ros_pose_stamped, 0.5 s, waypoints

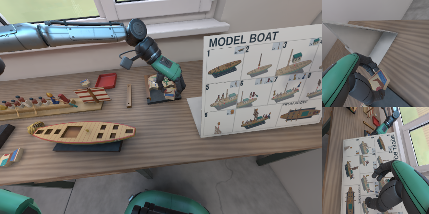R 422 -338 246, 33 -11 -94, 34 94 2, 49, tips 15 15 124, 24 78 125, 6 79 125, -10 41 66, -22 39 59. L 544 55 70, 8 -2 -100, 18 98 -1, 41, tips 14 -17 124, 24 -74 126, 6 -72 126, -10 -42 56, -22 -42 50. Base. Camera 226 17 365, 61 16 -77, 18 -98 -6
right_pose: {position: {x: 0.4215, y: -0.3384, z: 0.2462}, orientation: {x: 0.174, y: 0.969, z: -0.024, w: 0.176}}
right_gripper: {position: 0.0485}
right_thumb: {thumb_x: 0.0152, thumb_y: 0.0147, thumb_z: 0.1243}
right_index: {index_x: 0.0236, index_y: 0.0779, index_z: 0.1251}
right_middle: {middle_x: 0.0060, middle_y: 0.0786, middle_z: 0.1250}
right_ring: {ring_x: -0.0099, ring_y: 0.0406, ring_z: 0.0661}
right_little: {little_x: -0.0215, little_y: 0.0395, little_z: 0.0591}
left_pose: {position: {x: 0.5438, y: 0.0554, z: 0.0695}, orientation: {x: 0.088, y: 0.995, z: -0.008, w: 0.039}}
left_gripper: {position: 0.0407}
left_thumb: {thumb_x: 0.0144, thumb_y: -0.0170, thumb_z: 0.1242}
left_index: {index_x: 0.0240, index_y: -0.0739, index_z: 0.1257}
left_middle: {middle_x: 0.0060, middle_y: -0.0715, middle_z: 0.1256}
left_ring: {ring_x: -0.0096, ring_y: -0.0424, ring_z: 0.0558}
left_little: {little_x: -0.0219, little_y: -0.0416, little_z: 0.0505}
base: {forward: 0.0000, left: 0.0000, turn_left: 0.000}

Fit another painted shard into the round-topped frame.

right_pose: {position: {x: 0.4214, y: -0.3386, z: 0.2459}, orientation: {x: 0.174, y: 0.969, z: -0.024, w: 0.176}}
right_thumb: {thumb_x: 0.0153, thumb_y: 0.0148, thumb_z: 0.1243}
right_index: {index_x: 0.0236, index_y: 0.0781, index_z: 0.1251}
right_ring: {ring_x: -0.0100, ring_y: 0.0405, ring_z: 0.0652}
right_little: {little_x: -0.0208, little_y: 0.0395, little_z: 0.0586}
left_pose: {position: {x: 0.5908, y: 0.0585, z: 0.0756}, orientation: {x: -0.091, y: 0.996, z: 0.007, w: -0.003}}
left_gripper: {position: 0.0258}
left_thumb: {thumb_x: 0.0152, thumb_y: -0.0290, thumb_z: 0.1223}
left_index: {index_x: 0.0234, index_y: -0.0667, index_z: 0.1247}
left_middle: {middle_x: 0.0058, middle_y: -0.0660, middle_z: 0.1242}
left_ring: {ring_x: -0.0097, ring_y: -0.0426, ring_z: 0.0558}
left_little: {little_x: -0.0216, little_y: -0.0417, little_z: 0.0504}
base: {forward: -0.0001, left: -0.0001, turn_left: 0.000}
